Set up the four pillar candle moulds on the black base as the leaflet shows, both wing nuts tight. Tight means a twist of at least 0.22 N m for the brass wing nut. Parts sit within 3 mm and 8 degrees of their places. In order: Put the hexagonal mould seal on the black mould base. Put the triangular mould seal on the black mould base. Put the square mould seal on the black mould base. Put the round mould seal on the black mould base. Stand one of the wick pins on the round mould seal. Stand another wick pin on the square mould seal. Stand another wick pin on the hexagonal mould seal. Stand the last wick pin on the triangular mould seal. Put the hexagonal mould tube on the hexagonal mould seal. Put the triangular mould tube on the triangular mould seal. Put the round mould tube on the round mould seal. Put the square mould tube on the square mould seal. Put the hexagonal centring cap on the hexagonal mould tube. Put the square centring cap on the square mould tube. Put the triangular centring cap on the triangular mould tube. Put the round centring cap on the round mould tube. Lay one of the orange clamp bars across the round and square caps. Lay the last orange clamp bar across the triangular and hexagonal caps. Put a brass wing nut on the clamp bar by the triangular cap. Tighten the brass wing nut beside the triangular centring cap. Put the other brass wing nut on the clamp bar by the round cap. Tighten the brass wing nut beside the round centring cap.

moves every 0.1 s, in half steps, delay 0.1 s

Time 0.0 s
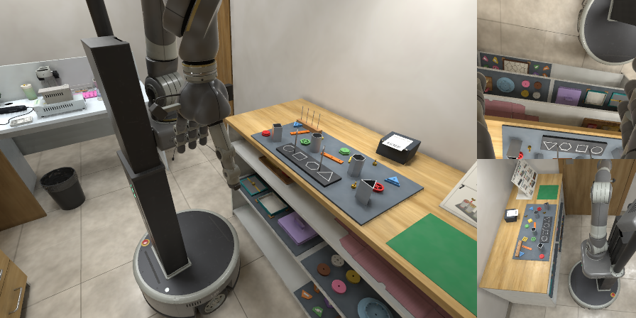C536 R484577359500600500442500581152t500408676i530590678m500590678r470590678e449479447

hold
B500500498
B500500492
B500500484
B500500476
B500500469
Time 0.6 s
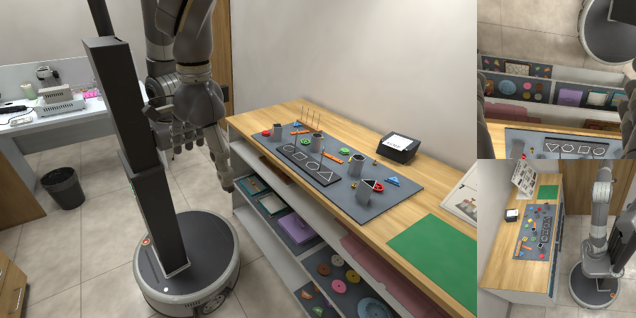C536 R481577357500600500444500583152t500408676i530590678m500590678r470590678e449479446

R498500499 B500500462
B500500455
B500500448
B500500443
B500500438
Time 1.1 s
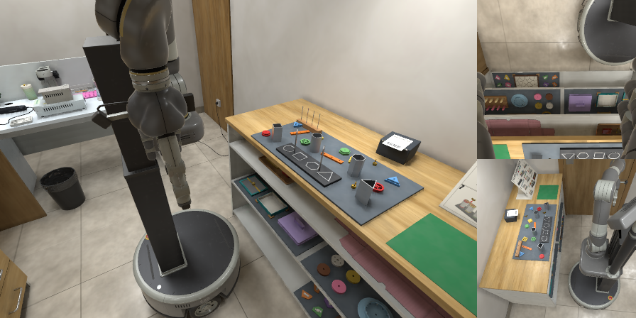C536 R463577349500600500459500591152t500408676i530590678m500590678r470590678e447479442

B500500433
R497500500 B500500428
B500500425
B500500423
B500500420
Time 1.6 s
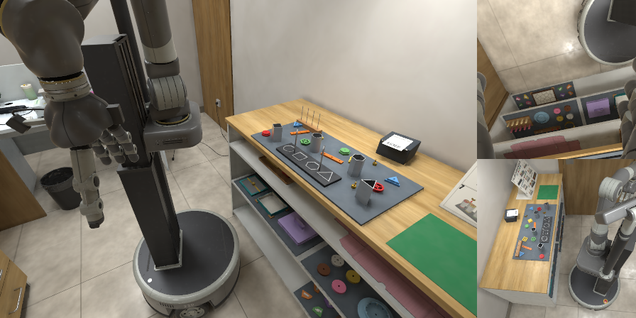C536 R432577341500600500486500599152t500408676i530590678m500590678r470590678e442479436

B500500419
B500500419
B500500419
B500500420
B500500422
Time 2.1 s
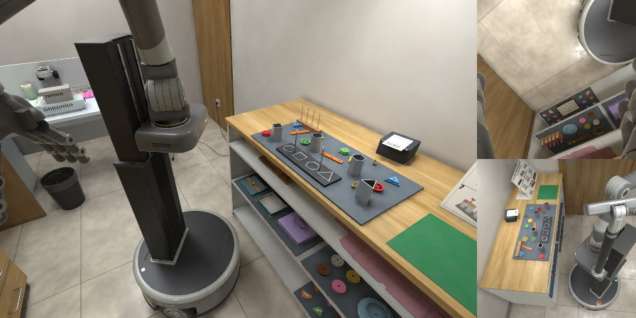C536 R395577344500600500517500599152t500408676i530590678m500590678r470590678e435479430

B500500424
B500500427
B500500432
B500500436
B500500441
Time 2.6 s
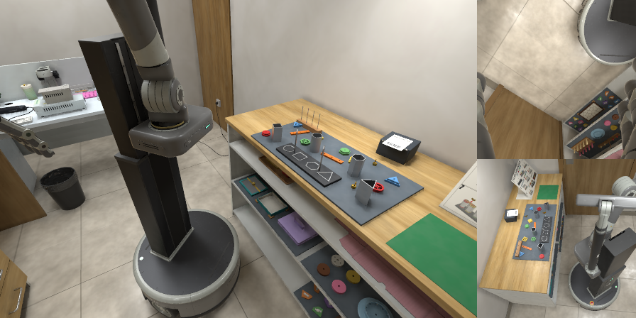C536 R365577355500600500544500590152t500408676i530590678m500590678r470590678e427479428

B500500447
R501500498 B500500453
B500500459
B500500466
B500500474
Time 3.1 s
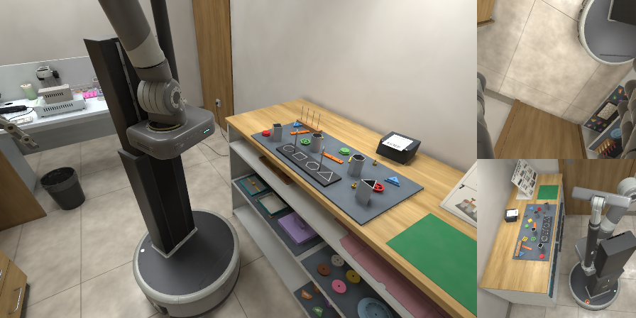C536 R347577368500600500560500580152t500408676i530590678m500590678r470590678e421479427

B500500482
R503500500 B500500489
B501500498
B504500511
R501498498 B509500526
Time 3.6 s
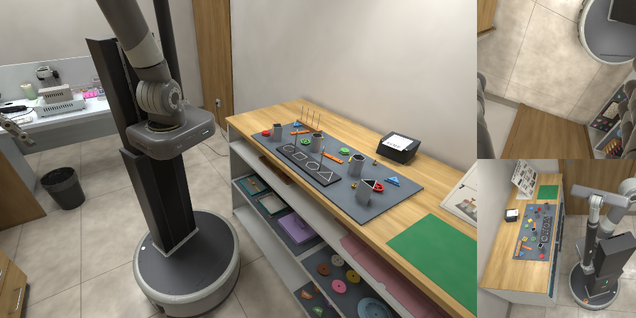C536 R344578371500600500563500578152t500408676i530590678m500590678r470590678e419479427

B515501541
B520501553
R504500498 B524501561
B526502567
B526502570
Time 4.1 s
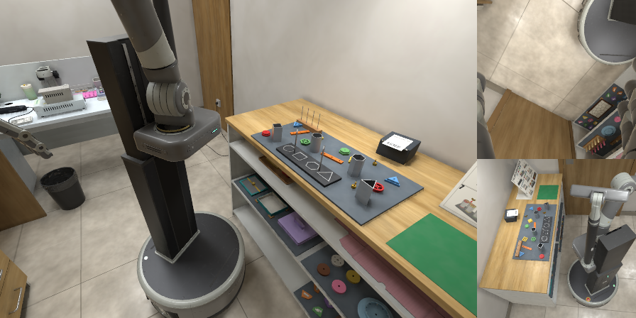C536 R370577352500600500548500588152t500408676i530590678m500590678r470590678e431479422

B525502566
B523501560
R500500500 B520501551
B516501540
R499500502 B510501526
